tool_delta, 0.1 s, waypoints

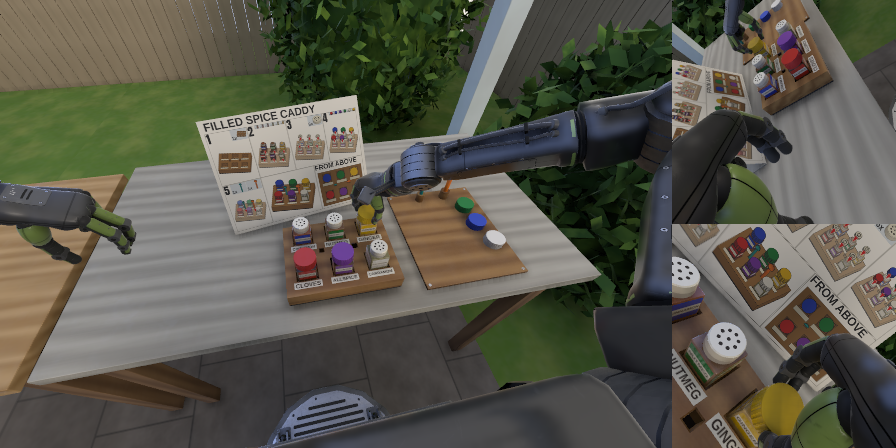R 77 472 433, 1 100 -1, -55 1 83, 42, tips 15 17 124, 23 74 125, 6 75 125, -10 43 56, -22 42 51. L -399 360 243, 0 100 -1, -94 0 -35, 61, tips 15 -9 125, 24 -85 126, 6 -85 125, -10 -40 66, -21 -39 60. Base. Head -11 50. Camera 572, 0 77 64, 100 0 0

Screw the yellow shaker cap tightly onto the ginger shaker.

R499500502500500547486t501509499i500496500m500497499r500500500l500500500 L500500500500500500501t500500500i499499500m500499500r500500499l500500500 B500500500 E501500
